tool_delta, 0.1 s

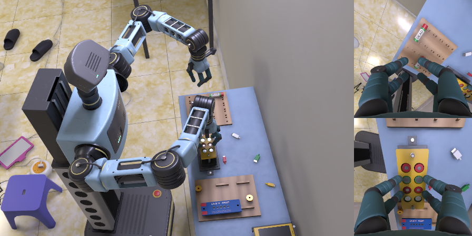R -3 1320 877, 1 100 0, 100 -1 9, 40, tips 19 -29 131, 19 27 131, -19 27 130, -19 -28 130. L -18 1260 1146, 0 100 -1, 62 -1 -79, 17, tips 19 17 131, 19 -17 131, -19 -17 130, -19 17 131. Base. Camera 1411, -7 80 60, 100 9 0

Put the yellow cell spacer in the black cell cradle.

R500500501500500500515t500493500i500508500m500511501r500491501 L500500500500500500499t500500500i500499500m500500500r500499500 B500500500
